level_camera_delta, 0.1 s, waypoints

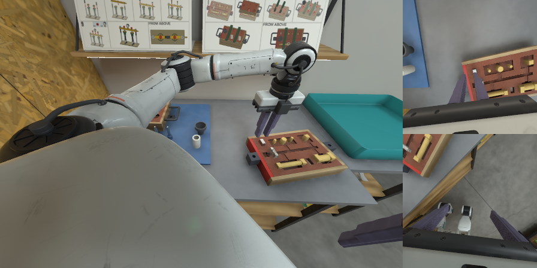R 303 302 -22, 0 100 0, 61 0 -79, 128. L 230 361 360, 0 100 1, 100 0 9, 22. Base. Head 52 46. Camera 469, 0 71 70, 100 0 0

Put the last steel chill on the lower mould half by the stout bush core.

R500500500 L449491503503526500515 B500500500 E497500
